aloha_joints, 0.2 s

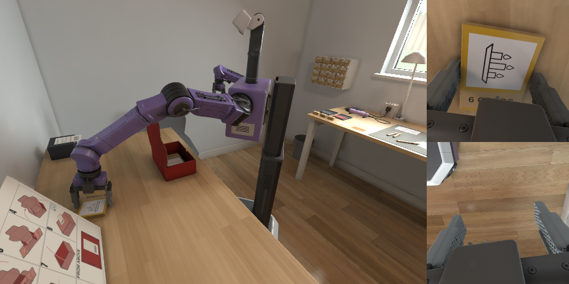R joints 141 109 56 128 -35 -144 27, 338 -431 147, 0 0 -100, 81 -59 0, 94. L joints 129 52 -6 62 -14 -58 109, 491 652 21, 10 7 -99, 83 55 12, 94. Torso joints 684. Base. Camera -84 1078 579, 25 -85 -45, -95 -30 3
[2.259, 0.907, -0.112, 1.089, -0.252, -1.014, 1.896, 1.00, 2.469, 1.895, 0.977, 2.230, -0.606, -2.522, 0.472, 1.00, 0.684, 0.000, 0.000, 0.000]

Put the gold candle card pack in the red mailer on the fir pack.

[2.053, 0.889, 0.026, 0.863, -0.099, -1.265, 1.911, 1.00, 2.468, 1.897, 0.979, 2.231, -0.605, -2.524, 0.473, 1.00, 0.684, 0.000, 0.000, 0.000]
